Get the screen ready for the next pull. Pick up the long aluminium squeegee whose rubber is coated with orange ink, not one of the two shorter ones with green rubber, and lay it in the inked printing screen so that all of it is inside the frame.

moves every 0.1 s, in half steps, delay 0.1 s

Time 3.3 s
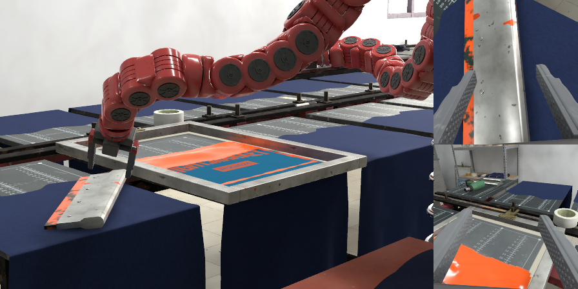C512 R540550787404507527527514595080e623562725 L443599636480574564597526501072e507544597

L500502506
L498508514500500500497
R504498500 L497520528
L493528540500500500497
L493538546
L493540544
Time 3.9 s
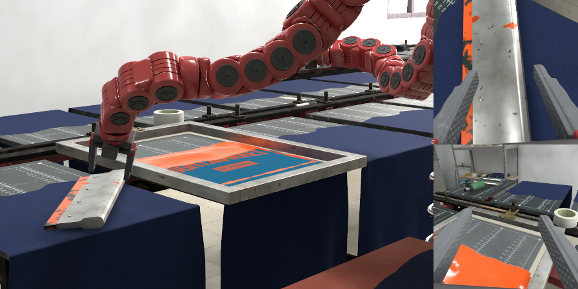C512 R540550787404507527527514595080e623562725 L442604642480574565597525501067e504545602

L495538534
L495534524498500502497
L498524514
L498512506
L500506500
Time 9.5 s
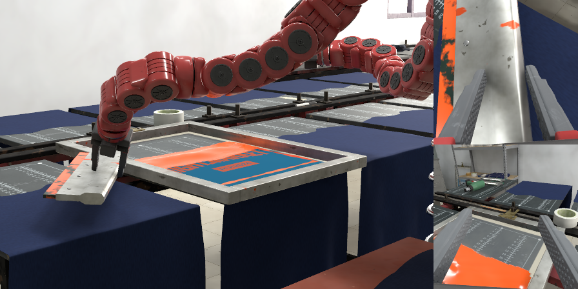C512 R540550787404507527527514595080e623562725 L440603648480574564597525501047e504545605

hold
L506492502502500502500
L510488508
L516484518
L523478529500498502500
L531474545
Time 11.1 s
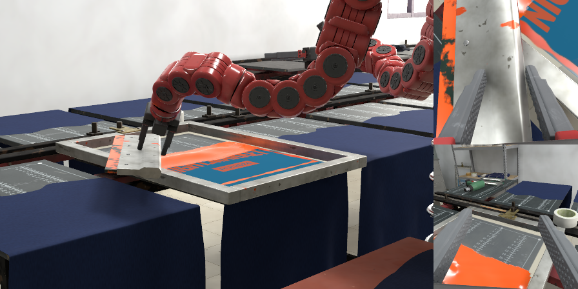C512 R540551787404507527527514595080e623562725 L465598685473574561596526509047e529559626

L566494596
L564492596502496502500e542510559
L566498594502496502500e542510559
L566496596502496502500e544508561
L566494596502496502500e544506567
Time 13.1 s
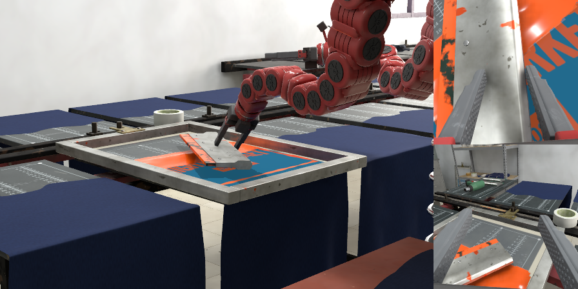C512 R540551787404507527527514595080e623562725 L508612751466574558594526522047e559564669

L500506496
hold
hold
hold
L500496496498500502500
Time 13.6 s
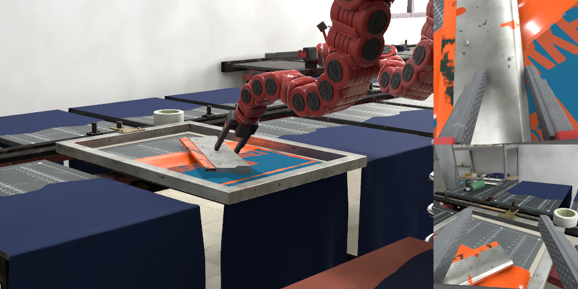C512 R540551787404507527527514595080e623562725 L508613751466574558594526522047e559564669

hold
L502498496
L502502496
L502508496
L502512496
L500496498
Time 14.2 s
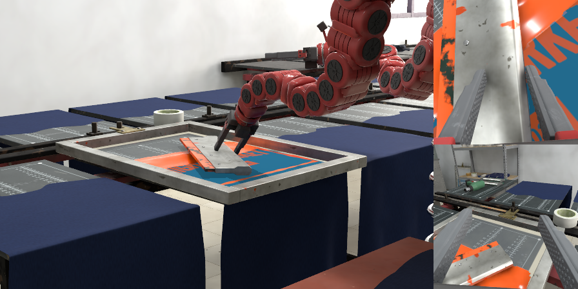C512 R540550787404507527527514595080e623562725 L508614751466574558594527522047e559564669

hold
hold
hold
hold
hold
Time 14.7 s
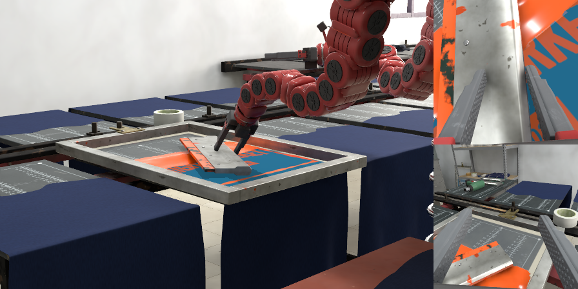C512 R540551787404507527527514595080e623562725 L508614751466574558594527522047e559564669

L502498498500500500521
hold
hold
hold
hold
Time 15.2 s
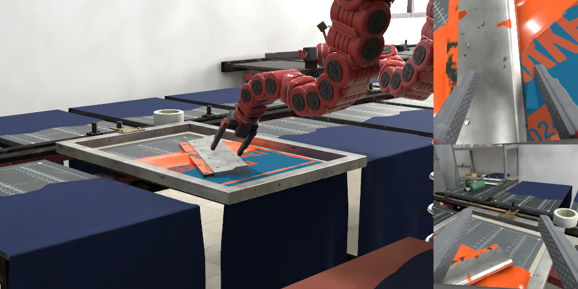C512 R540551787404507527527514595080e623562725 L508614751466574558594526522068e559564669

L500494496
L502486496
L504476494
L504462492
L508446488
L511430480500498500504
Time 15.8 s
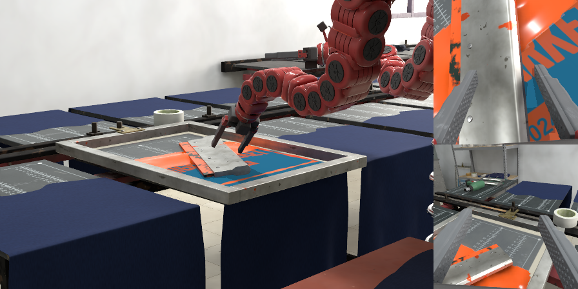C512 R540551787404507527527514595080e623562725 L509609750466574558594527522068e560563668

L517416472
L519404464500500500508e510476486
L525398457e508474484
L527396455500500500503e514470490
L525404457e522468501
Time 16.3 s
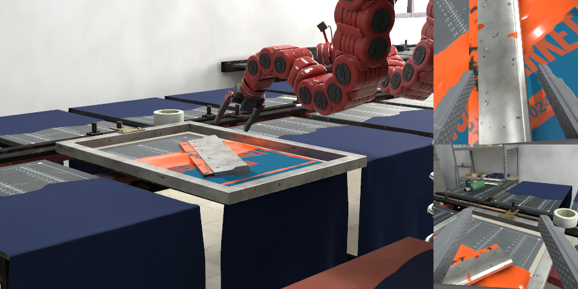C512 R540551787404507526527514595080e623562725 L513590743466574558594527522079e564558665

L521416463e530466513
L515440472e526472517
L512460482e520478515
L506478490e510488510
hold
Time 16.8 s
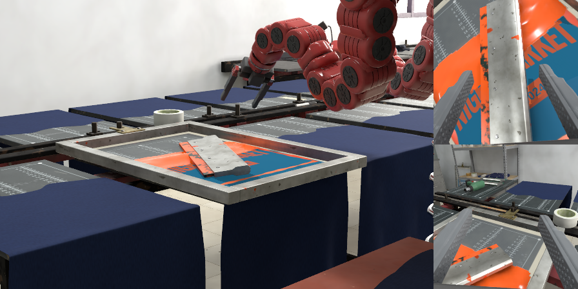C512 R540551787404507527527514595080e623562725 L517576736465574558594526523079e569553667

hold
hold
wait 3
L498498496
hold
hold
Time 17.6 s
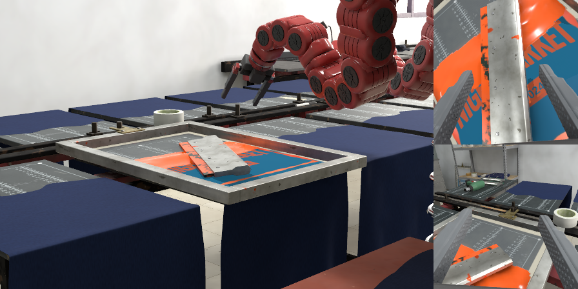C512 R540551787404507527527514595080e623562725 L517575736465574558594527522079e569552667

hold
hold
hold
hold
hold
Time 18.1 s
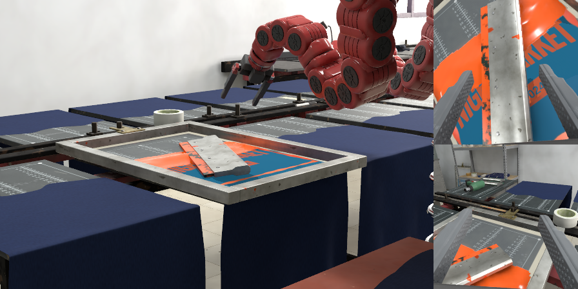C512 R540551787404507527527514595080e623562725 L517575736465574558594526522079e569552667

hold
hold
hold
hold
hold
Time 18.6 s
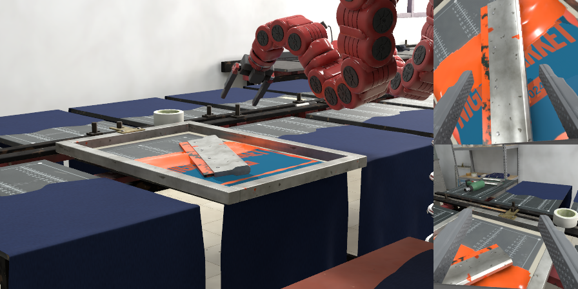C512 R540551787404507527527514595080e623562725 L517575736465574558594526522079e569552667

done
